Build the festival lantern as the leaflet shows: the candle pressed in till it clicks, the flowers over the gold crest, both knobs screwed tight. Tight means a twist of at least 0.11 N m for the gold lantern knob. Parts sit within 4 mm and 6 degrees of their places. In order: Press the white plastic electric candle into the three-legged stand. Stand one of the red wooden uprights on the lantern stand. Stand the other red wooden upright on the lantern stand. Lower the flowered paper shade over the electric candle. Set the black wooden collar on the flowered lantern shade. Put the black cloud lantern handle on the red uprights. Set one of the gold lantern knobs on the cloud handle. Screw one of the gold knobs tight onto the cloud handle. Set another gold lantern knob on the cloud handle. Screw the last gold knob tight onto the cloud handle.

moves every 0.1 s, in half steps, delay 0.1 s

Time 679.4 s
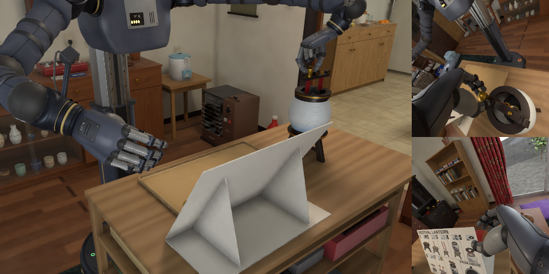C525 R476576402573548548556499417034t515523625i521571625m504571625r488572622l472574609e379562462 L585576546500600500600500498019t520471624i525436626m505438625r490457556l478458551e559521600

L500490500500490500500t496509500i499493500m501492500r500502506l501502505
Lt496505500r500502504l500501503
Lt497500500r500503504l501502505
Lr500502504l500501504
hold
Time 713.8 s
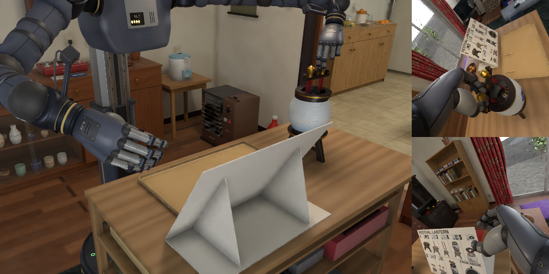C525 R476575402573549548556499417034t515523625i521571625m504571625r488572622l472574609e379562462 L598576556500600499549500587015t516469624i523441624m506438625r490458557l478459552e557526634

L498502498502574500500
L498502498502530500500
L498502502502506500500
hold
hold
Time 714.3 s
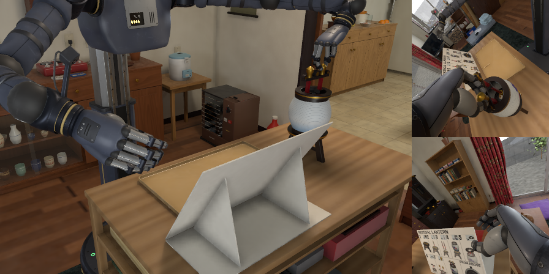C525 R475576402573548548556499417034t515523625i521571625m504571625r488572622l472574609e379562462 L597576556500600499581500559015t515469624i523441624m506438625r490458556l478458551e560527617

hold
hold
L500502500
Lt499490497i500503499m500506497
L500498502500498500500t500498500i500501500m500502500
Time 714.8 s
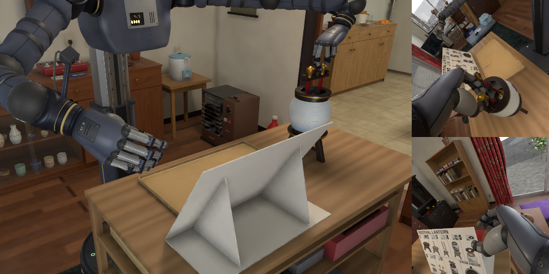C525 R475576402573548548556499417034t515523625i521571625m504571625r488572622l472574609e379562462 L597576556500600500581500559015t515469624i523441624m506438625r490458556l478458551e560527617

L500496500500494500500t500501500i500499500m500499500
L500492500500486500500t500502500i500497500m500498500
L500492500500468500500t500503500i500496500m500497500
L500496500500434500500t500505499i500494500m500495499r500500501l500500501e490486577
L500502502500404500500t500505500i500493501m500495500r500500503l500501504
